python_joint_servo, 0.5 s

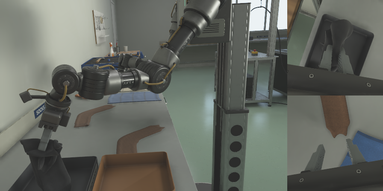R joints 21 -8 32 93 38 -101 -108, 521 -357 934, 32 28 -91, 67 -74 0, 50. L joints 37 17 37 64 -20 -81 -12, 641 573 1008, 42 6 -91, 15 -99 0, 15. Torso joints 940. Base. Camera 338 1214 1321, 0 -96 -27, -100 1 -5
right.servo_j([0.363, -0.135, 0.550, 1.620, 0.661, -1.761, -1.887])
right.gripper.move(0.050)
left.servo_j([0.643, 0.289, 0.638, 1.120, -0.348, -1.416, -0.203])
left.gripper.move(0.015)
torso.move(0.940)
base.move(0.000, 0.000, 0.000)

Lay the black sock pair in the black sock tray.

right.servo_j([0.363, -0.135, 0.551, 1.619, 0.661, -1.760, -1.888])
left.servo_j([0.592, 0.261, 0.566, 1.117, -0.345, -1.362, -0.128])
left.gripper.move(0.008)
